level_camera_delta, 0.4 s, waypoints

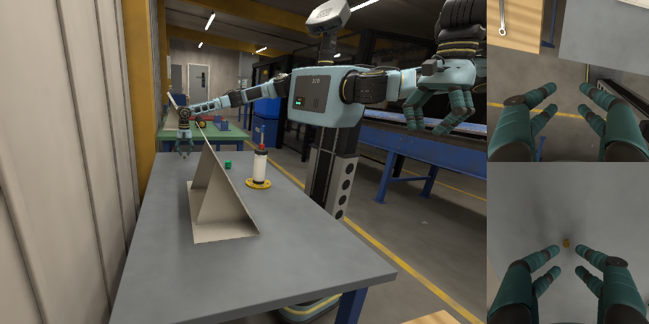R -310 356 1195, 0 100 0, 98 0 22, 22, tips 18 -19 131, 19 19 131, -19 19 131, -19 -19 131. L 416 50 486, -1 100 1, -45 -1 89, 32, tips 19 24 131, 19 -24 131, -19 -24 131, -19 24 131. Base. Camera 401, 2 31 95, 100 -6 0

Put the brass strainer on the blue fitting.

R499527498500500500501t500500500i500500500m500500500r500500500 L507500492498497499501t500501500i500499500m500501500r500500500 B500500500
